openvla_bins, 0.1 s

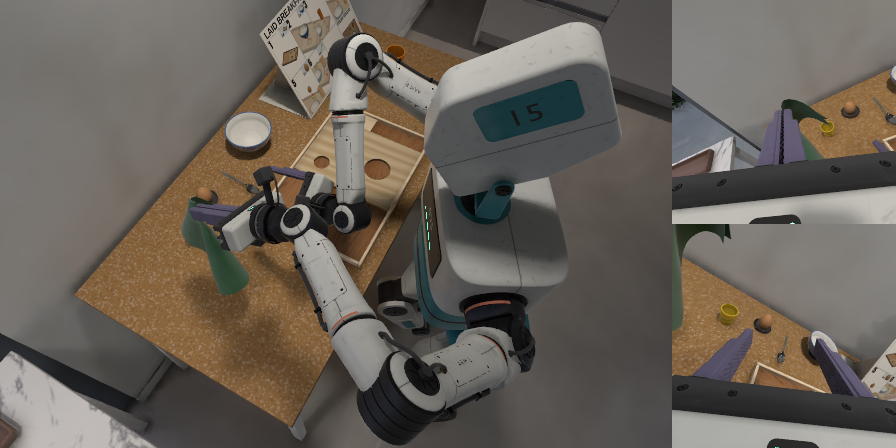R -161 -78 1095, -75 -25 62, 37 -92 8, 95. L -260 -23 888, -81 -11 57, 54 -52 66, 2. Base. Camera 1116, 2 -50 -87

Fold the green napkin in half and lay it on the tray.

126 137 124 124 122 127 190 121 119 129 143 122 119 0 128 128 128
